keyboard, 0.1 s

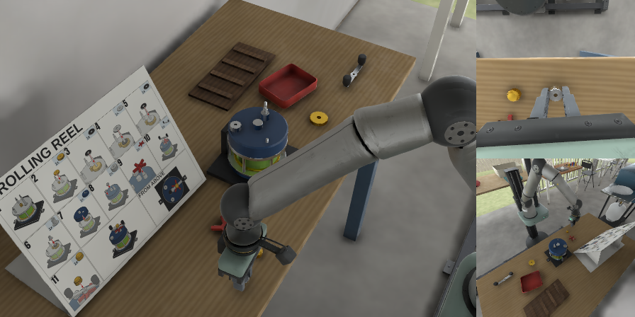R 15 1019 627, 1 100 0, -44 0 -90, 23. Camera 1056, 0 74 68, 100 -1 0

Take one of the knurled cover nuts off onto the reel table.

> f6 e2 x23
